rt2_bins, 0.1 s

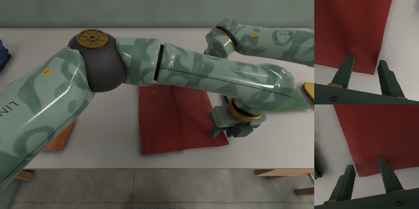R 586 -170 826, 19 0 -98, -8 100 -2, 41. L 380 -194 826, 0 0 -100, 8 -100 0, 41. Base. Head 0 54. Camera 201 0 1226, 58 0 -81, 0 -100 0

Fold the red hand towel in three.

0 128 128 125 128 128 128 160 128 128 125 128 128 128 161 128 128 128 128 128
